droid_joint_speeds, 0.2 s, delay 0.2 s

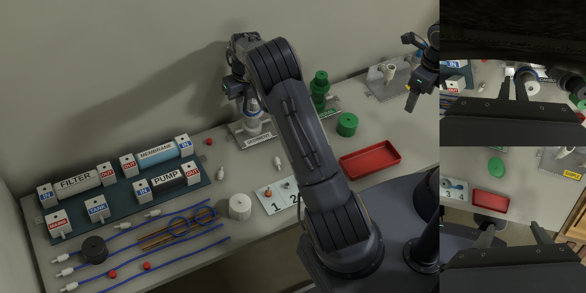R joints -49 2 -41 127 -22 56 1, 311 -212 224, -1 0 -100, 34 -94 0, 80. L joints -10 47 -8 82 -18 55 17, 548 172 126, 0 0 -100, 2 -100 0, 11. Torso joints 569. Base. Camera -337 639 1281, 55 -24 -80, -41 -91 0

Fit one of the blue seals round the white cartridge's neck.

[0.00, 0.00, 0.00, 0.00, 0.00, 0.00, 0.01, 0.28, 0.02, -0.08, 0.00, 0.01, 0.00, 0.06, -0.05, 0.89, 0.000, 0.000, 0.000, 0.00]
